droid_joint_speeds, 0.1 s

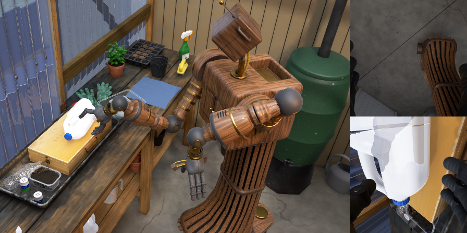R joints 32 -11 97 -35 -89 -154, 704 -268 194, 58 -41 -70, -57 41 -71, 84, tips 0 -52 145, 23 50 147, 0 50 147, -23 50 147. L joints -10 141 121 -47 57 -68, 435 370 319, 0 0 -100, 0 -100 0, 126, tips 0 76 145, 23 -74 147, 0 -74 147, -23 -74 147. Torso joints 788. Camera 1011 1362 1504, -35 -72 -60, -92 38 8

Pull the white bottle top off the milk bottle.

[0.08, 0.21, -0.36, 0.21, 0.18, 0.17, 0.33, 0.000, 0.000, 0.000, 0.000, 0.000, 0.000, 0.000, 0.000, 0.000, 0.000, 0.000, 0.000, 0.01, -0.02, 0.00, -0.02, 0.01, 0.01, 0.00, 0.000, 0.000, 0.000, 0.000, 0.000, 0.000, 0.000, 0.000, 0.000, 0.000, 0.000, 0.000, 0.000]
